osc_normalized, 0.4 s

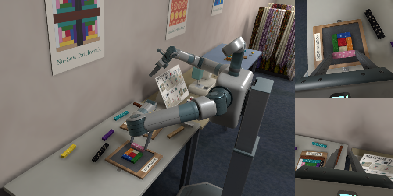R 695 -238 313, 57 0 -82, -1 -100 0, 45. L 482 312 65, 3 41 -91, 100 -6 1, 96. Base. Camera -167 1520 1106, 40 -79 -46, -87 -48 7

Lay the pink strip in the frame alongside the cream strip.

[0.000, 0.000, 0.000, 0.000, 0.000, 0.000, 0.30, 0.003, -0.008, 0.000, 0.000, 0.000, 0.000, -0.41, 0.000, 0.000, 0.000]
